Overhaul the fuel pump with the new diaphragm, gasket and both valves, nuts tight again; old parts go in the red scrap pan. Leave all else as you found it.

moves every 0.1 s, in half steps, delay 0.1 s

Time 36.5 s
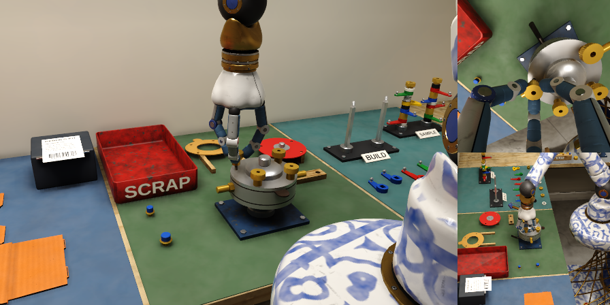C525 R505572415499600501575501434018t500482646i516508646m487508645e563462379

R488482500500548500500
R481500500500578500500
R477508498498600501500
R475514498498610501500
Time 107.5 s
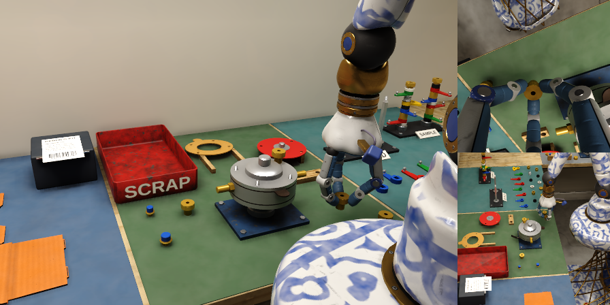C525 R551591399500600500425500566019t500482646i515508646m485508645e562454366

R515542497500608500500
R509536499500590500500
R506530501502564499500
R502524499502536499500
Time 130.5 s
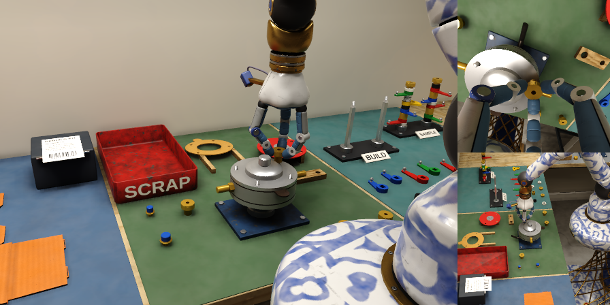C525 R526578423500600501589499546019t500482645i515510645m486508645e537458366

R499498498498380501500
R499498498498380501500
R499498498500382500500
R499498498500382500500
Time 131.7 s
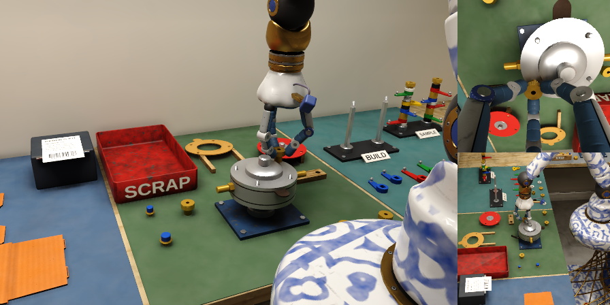C525 R525578424500600501401500510019t500482646i514510645m485508646e551458371

R502498496499382498500
R502498496499380498500t500513494m519492490
R503498498500382500500
R503498498500382500500
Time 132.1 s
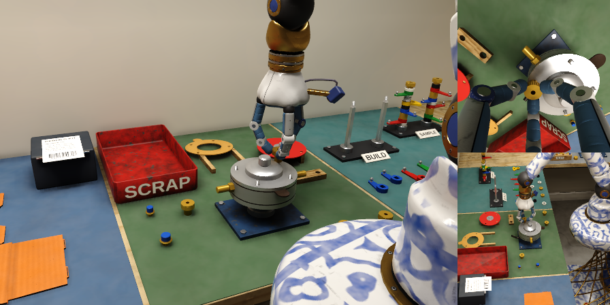C525 R525578423500600500438500421019t500482646i514509645m486508646e559459374

R502498499500382500500
R502498499499382498500
R502498499499382498500e540514517
R502498499498390501500e553520523
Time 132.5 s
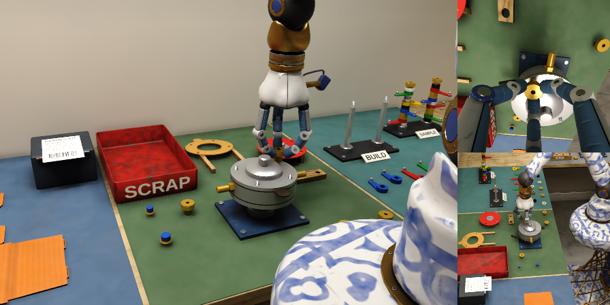C525 R525578423500600501511501401019t500482646i515509645m486508646e563460376

R502498499498432501500
R502498499500476500500
R500498500
hold
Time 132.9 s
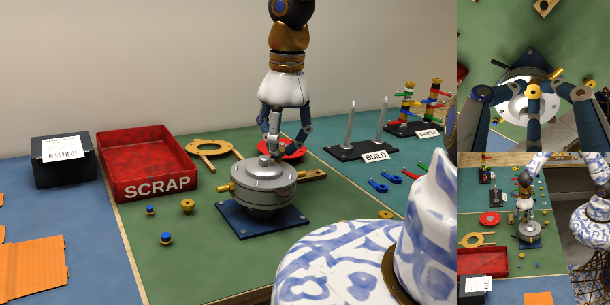C525 R525578423500600500560500420019t500481646i515509645m487508646e570463379

hold
hold
R500498500500506500500t500507497i492494496m509496496
R500496500500514500500t500499500i499500500m500499500
R500496500500528500500i501500500m499500500
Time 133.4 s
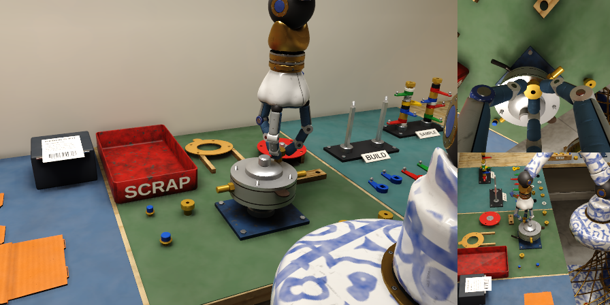C525 R525578423500600500557500418019t500481646i516509646m486508646e570462379

R501498502500546500500t500499500i501500500m499501500
R501498502500576500500t500499499i501501499m498501499
R500498500500602500500t500498499i502501499
R499498498500614500500t500498500i501501500
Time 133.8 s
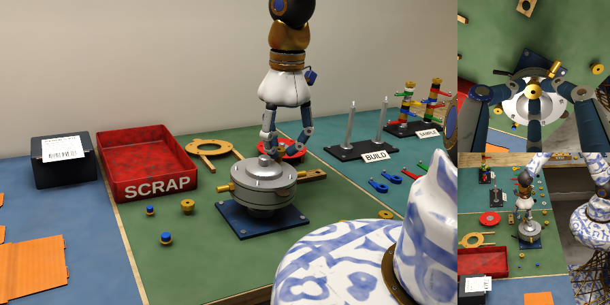C525 R526577423500600500516500401024t500479646i517510646m484510646e565460376

R499500498500616500500t500499500
R500500500500616500500
R500500500500618500500m498501500
R500498500499618498500
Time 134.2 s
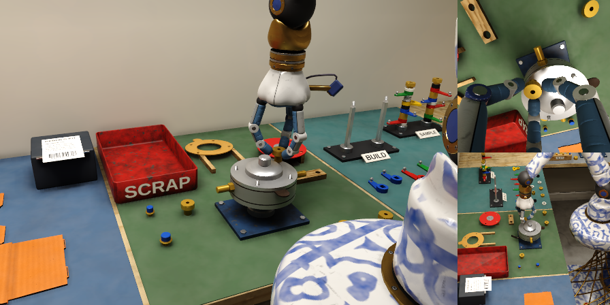C525 R525577423499600500435500424026t500478646i518511646m483510646e559458374

R500498500499618498500m498501500
R500500500500616500500i501501500
R500500500500618500500t500499501m498500501
R500500500500618500500i502501501
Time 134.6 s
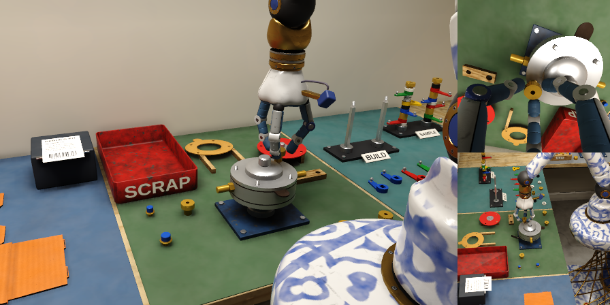C525 R525577423500600500400500503028t500478646i518511646m481511646e553457371

R500500500500616500500
R502500499500616500500
R502498499499616498500
R500498500499616498500
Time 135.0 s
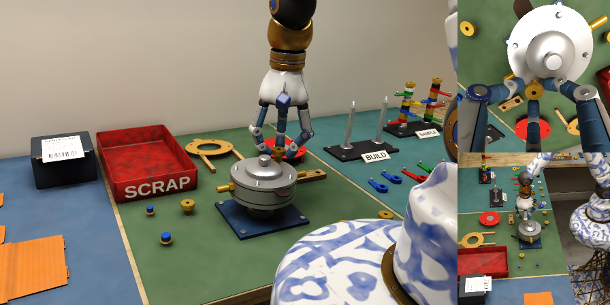C525 R526577423499600500430499572030t500477647i520512647m480511647e549457370

R500500500500618500500
R500500500500618500500
R500500500500616500500
R500500500500616500500
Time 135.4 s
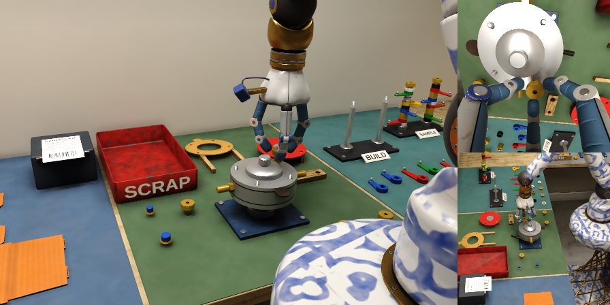C525 R526577423500600500522500597031t500477647i520512647m480511647e542457367

R500500500500616500500
R500500500500616500500
R500500500500618500500
R500500500499618498500
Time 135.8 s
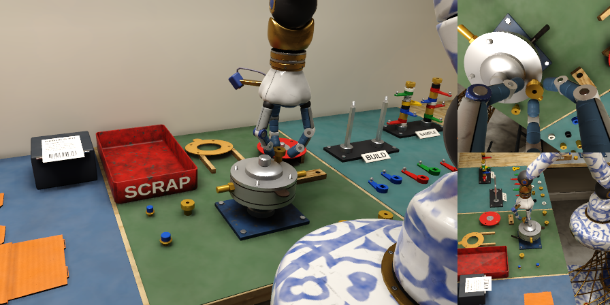C525 R526577423500600500589500546031t500477647i520512647m480511647e537458365

R500498500499618498500
R500500500502618499500
R502500499502616499500e477504491
R500500500500616500500
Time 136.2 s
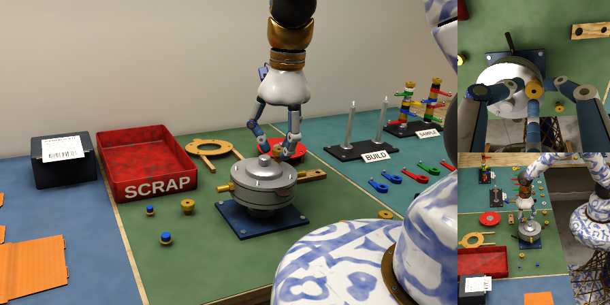C525 R526577423500600501591500459031t500477647i520512647m480511647e531459363

R500500500500616500500
R500500500499618498500
R500502500500610500500e454518487
R500502500500568500500
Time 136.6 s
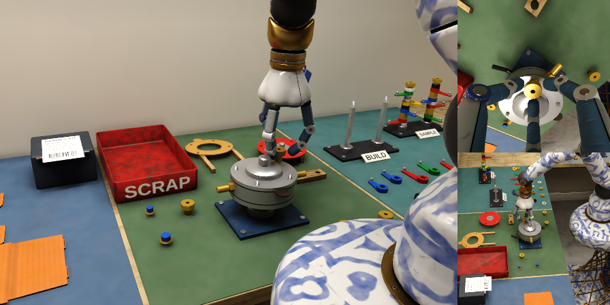C525 R526577423500600501528500404031t500477647i520512647m480511647e523461361

R498500501500524500500
hold
hold
R499500498500494500500t500503500i497498500m503499500e493504497
